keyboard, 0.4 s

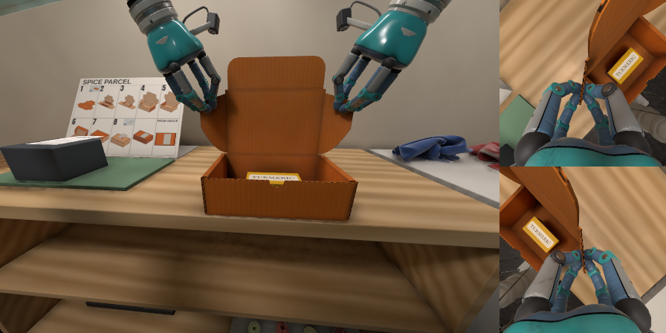R 172 -3 324, -32 87 36, 94 34 0, 3, tips 0 -8 123, 8 0 123, 0 9 122, -8 0 121. L -82 -3 344, 39 87 31, 92 -35 -19, 5, tips 0 8 121, 9 0 121, 0 -10 122, -7 0 121. Base. Camera 161, 0 33 94, 100 0 0

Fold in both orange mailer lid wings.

R> a23 s7 e40 x3 index 0 -1 -1 middle 0 -1 0 L> d22 f1 s12 q40 x5 thumb 0 -3 -2 index -3 1 -1 middle 0 5 -2 ring 4 1 -3
